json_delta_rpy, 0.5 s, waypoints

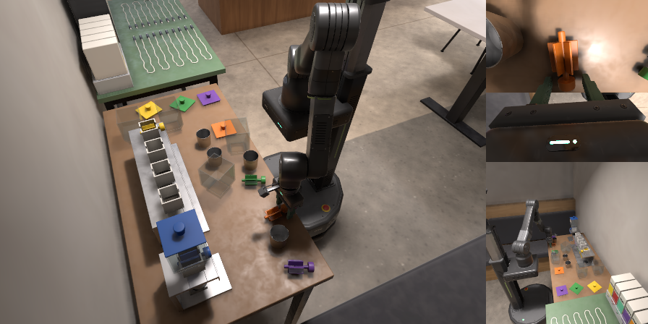R 318 388 18, 0 0 -100, 9 -100 0, 54. Base. Camera 652 853 912, -24 -61 -76, -92 39 -1

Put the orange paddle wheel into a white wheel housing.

{"arm": {"position": {"x": 0.0, "y": -0.2, "z": 0.4}, "grip": 0.16}, "base": {"forward": -0.1, "left": 0.2, "turn_left": 0.0}}
